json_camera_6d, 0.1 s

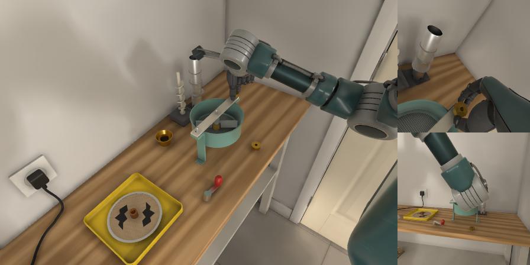R 110 -123 795, 3 70 71, 26 -70 67, 23, tips 16 28 124, 24 67 125, 7 66 125, -10 42 56, -22 41 51. Base. Camera 640, -4 -70 -71
{"arm": {"position": [0.110, -0.123, 0.795], "rotation": [-0.966, -0.162, 0.202, 0.257, -0.697, 0.670], "gripper": 0.023, "thumb": [0.016, 0.028, 0.124], "index": [0.024, 0.067, 0.125], "middle": [0.007, 0.066, 0.125], "ring": [-0.010, 0.042, 0.056], "little": [-0.022, 0.041, 0.051]}, "base": [0.000, 0.000, 0.000]}

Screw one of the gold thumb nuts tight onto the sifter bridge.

{"arm": {"position": [0.110, -0.122, 0.796], "rotation": [-0.996, -0.024, 0.085, 0.076, -0.716, 0.694], "gripper": 0.026, "thumb": [0.015, 0.027, 0.124], "index": [0.024, 0.069, 0.125], "middle": [0.007, 0.069, 0.125], "ring": [-0.010, 0.043, 0.056], "little": [-0.021, 0.041, 0.051]}, "base": [0.000, 0.000, 0.000]}
